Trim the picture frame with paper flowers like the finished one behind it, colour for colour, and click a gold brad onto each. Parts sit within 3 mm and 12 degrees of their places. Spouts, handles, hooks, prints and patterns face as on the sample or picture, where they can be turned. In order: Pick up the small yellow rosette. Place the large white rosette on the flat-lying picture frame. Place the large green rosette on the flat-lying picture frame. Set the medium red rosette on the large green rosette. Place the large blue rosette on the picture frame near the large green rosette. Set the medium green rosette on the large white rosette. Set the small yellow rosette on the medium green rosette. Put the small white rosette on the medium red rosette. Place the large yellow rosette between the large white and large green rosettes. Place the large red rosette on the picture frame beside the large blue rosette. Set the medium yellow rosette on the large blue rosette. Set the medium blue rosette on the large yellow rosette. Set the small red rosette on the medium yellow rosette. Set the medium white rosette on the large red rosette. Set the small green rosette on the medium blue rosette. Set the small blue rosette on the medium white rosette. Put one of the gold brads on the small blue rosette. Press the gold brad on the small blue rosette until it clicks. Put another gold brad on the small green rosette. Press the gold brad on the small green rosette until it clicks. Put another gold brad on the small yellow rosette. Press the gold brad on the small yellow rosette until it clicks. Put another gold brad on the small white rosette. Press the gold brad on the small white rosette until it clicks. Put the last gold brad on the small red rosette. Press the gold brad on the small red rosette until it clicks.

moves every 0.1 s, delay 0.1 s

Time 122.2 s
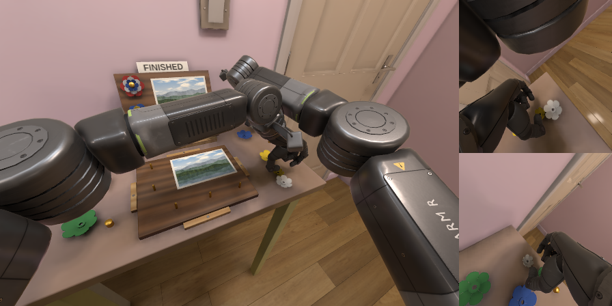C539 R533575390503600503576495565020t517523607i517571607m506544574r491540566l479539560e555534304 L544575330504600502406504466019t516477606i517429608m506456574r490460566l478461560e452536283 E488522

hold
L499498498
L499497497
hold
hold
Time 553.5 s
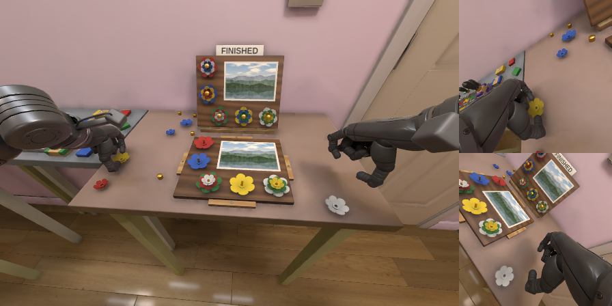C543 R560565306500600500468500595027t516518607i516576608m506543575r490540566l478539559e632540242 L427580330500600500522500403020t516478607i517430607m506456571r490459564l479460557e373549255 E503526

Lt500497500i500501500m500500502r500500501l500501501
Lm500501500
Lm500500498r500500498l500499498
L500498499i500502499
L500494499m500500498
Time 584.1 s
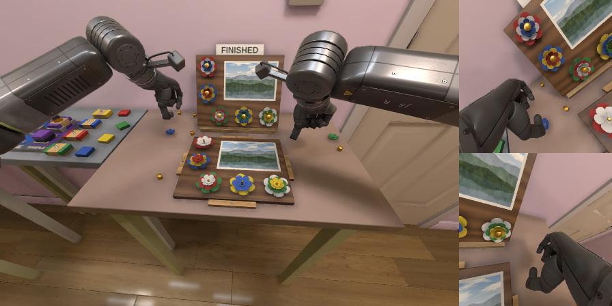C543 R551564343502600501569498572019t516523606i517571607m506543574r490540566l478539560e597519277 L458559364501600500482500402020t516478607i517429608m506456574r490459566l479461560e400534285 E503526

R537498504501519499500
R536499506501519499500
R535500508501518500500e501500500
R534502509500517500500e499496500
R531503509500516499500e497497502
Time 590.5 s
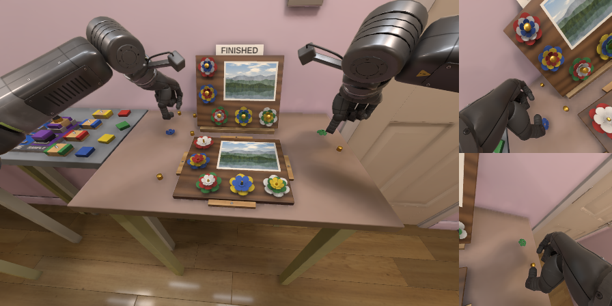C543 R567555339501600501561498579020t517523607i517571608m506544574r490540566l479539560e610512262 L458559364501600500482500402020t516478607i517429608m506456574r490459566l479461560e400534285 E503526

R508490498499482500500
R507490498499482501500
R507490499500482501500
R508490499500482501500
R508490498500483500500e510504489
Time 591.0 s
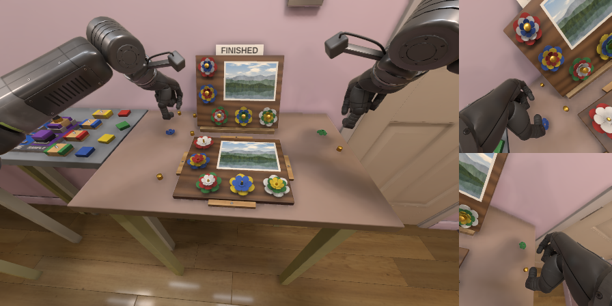C543 R571551338500600501533499594020t517523607i517571608m506544574r490540566l479539560e617516256 L458559364501600500482500402020t516478607i517429608m506456574r490459566l479461560e400534285 E503526

R507491498500485500500
R505492499500487500500
R504494499500490500500
R502496499500493500500
R501497499500496500500
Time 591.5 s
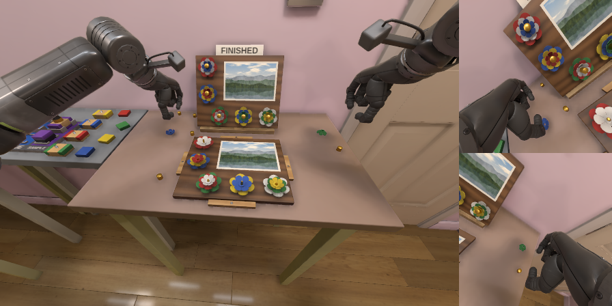C543 R574547338500600501510499600020t517523607i517571608m506544574r490540566l479539560e620517253 L458559364501600500482500402020t516478607i517429608m506456574r490459566l479461560e400534286 E503526

hold
hold
R500500500500500502500t500499500i500501500
R500503502500500503500
R500507506501501506500
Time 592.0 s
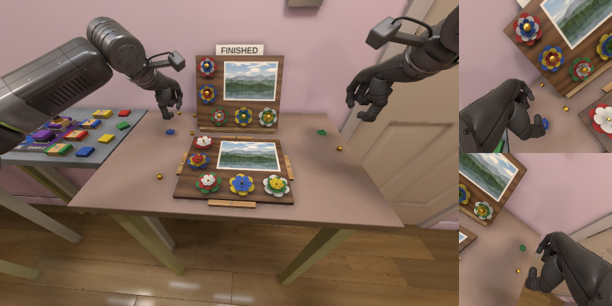C543 R574547338499600500507500600020t517522607i517571608m506544574r490540566l479539560e620518252 L458559364501600500482500402020t516478607i517429608m506456574r490459566l479461560e400534285 E503526

R499511511501502509500
R499516515501502512500
R499519518502502515500
R500522520502503517500
R500523521502503518500
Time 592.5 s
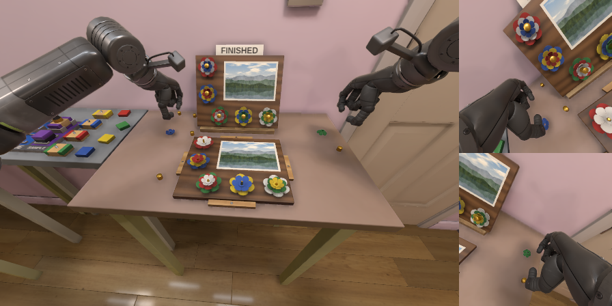C543 R573555346479598503510500599021t517522607i517572608m506544574r490540566l479539560e622525254 L458559364501600500482500402020t516478607i517429608m506456574r490459566l479461560e400534285 E503526

R499524521503503518500
R499524519503502517500
R499522516502502514500
R499520512502502511500e500512504
R499514508501501507500
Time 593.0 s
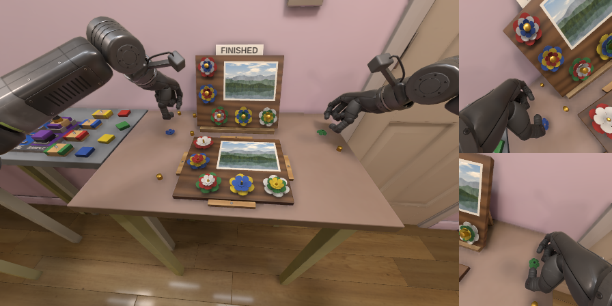C543 R572567356452588507515500599021t517522607i517572608m506544574r490540566l479539560e623535256 L458559364500600500482500402020t516478607i517429608m506456574r490459566l479461560e400534285 E503526

R500509503501501503500
R499504501
hold
R499499499500500500500
hold
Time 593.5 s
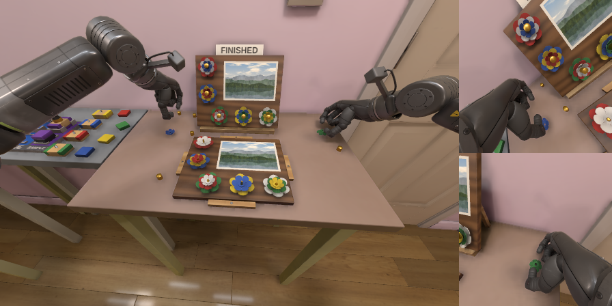C543 R572571358448585508516500599021t517522607i517572608m506544574r490540566l479539560e623536257 L458559364500600500482500402020t516478607i517429608m506456574r490459566l479461560e400534285 E503526

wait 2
R500503498
R501507497
R501509497
R500507498
R499504499
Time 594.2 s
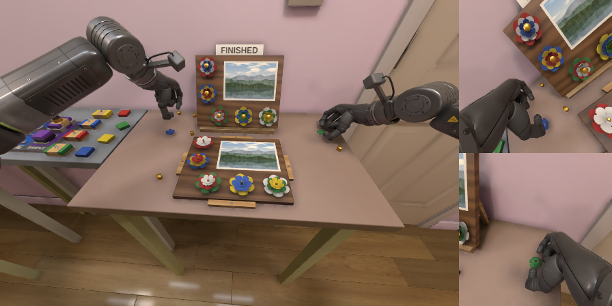C543 R572575358448585508516500599021t517522607i517572608m506544574r490540566l479539560e624537256 L458559364500600500482500402020t516478607i517429608m506456574r490459566l479461560e400534285 E503526

R499502499
hold
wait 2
Rt500505500i500495500
hold
Ri501495500
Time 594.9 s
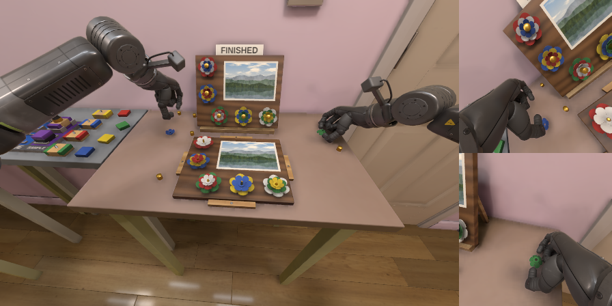C543 R572576358448585508516500599018t517524607i517569608m506544574r490540566l479539560e624538256 L458559364500600500482500402020t516478607i517429608m506456574r490459566l479461560e400534285 E503526

Rt500502500i501495500
hold
Rt500502500
Rt500503500
Rt500499499i500498499
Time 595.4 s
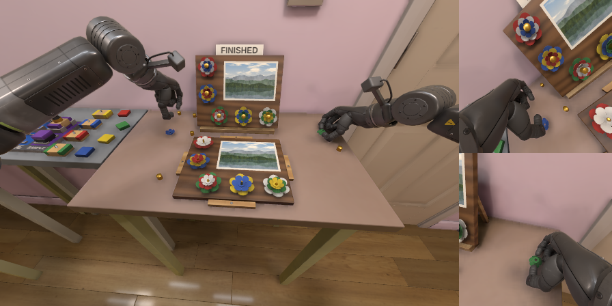C543 R572576358448585508516500599011t517528607i518564608m506544574r490540566l479539560e624538256 L458559364500600500482500402020t516478607i517429608m506456574r490459566l479461560e400534285 E503526

Rt500499499m500500498r500500498l500500499
Rt500500499i500497499m500500497r500500497l500500498
Rm500500497
Rm500500498r500501498l500501498
Rt500501500
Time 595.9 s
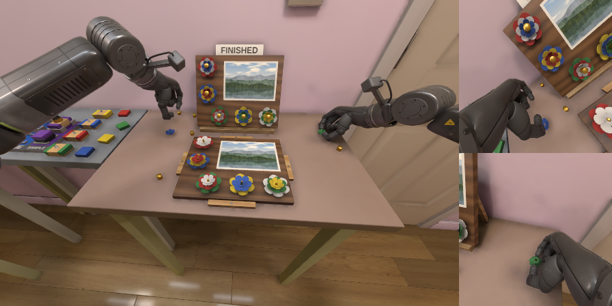C543 R572576358448585508516500599011t517528606i518562607m506544571r490540563l478539558e624538256 L458559364500600500482500402020t516478607i517429608m506456574r490459566l479461560e400534285 E503526

Rm500500499
Rt500501500i500498500r500500499
Rl501500499
hold
hold
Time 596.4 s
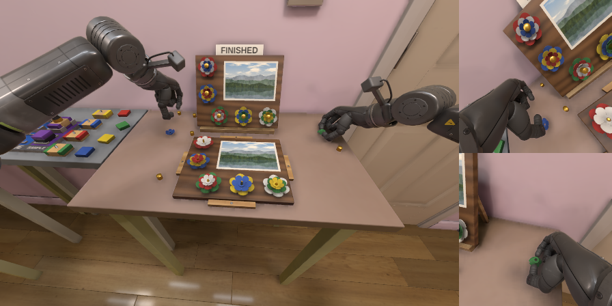C543 R572576358448585508516500599010t517528606i518562608m506544570r490541562l479540556e624538256 L458559364500600500482500402020t516478607i517429608m506456574r490459566l479461560e400534285 E503526

hold
Rr500500501l500500501
R499498499m500500501
R499497499r500500502
R499494499m500500502l500499501
R500492499
